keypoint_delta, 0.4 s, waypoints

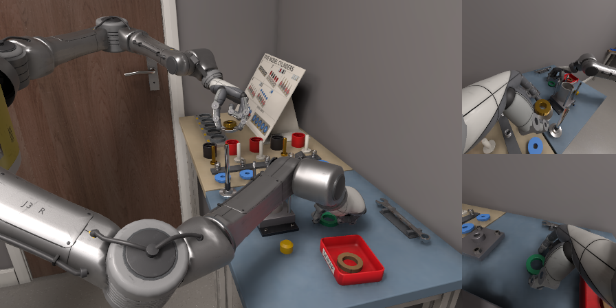R 230 484 688, -14 87 48, 97 3 24, 37, tips 13 14 134, 16 87 136, 7 47 80, -11 44 71. L -6 322 894, -7 77 -64, -99 0 10, 28, tips 13 -17 134, 17 -75 136, 7 -48 68, -11 -47 60. Base. Camera 500, -1 42 91, 100 2 0

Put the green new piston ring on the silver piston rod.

R500502501504500500495500498t501503500i500495500m500500500r500500500 L500500500515499499485499502t499488498i501511498m500500500r500500500 B500500500
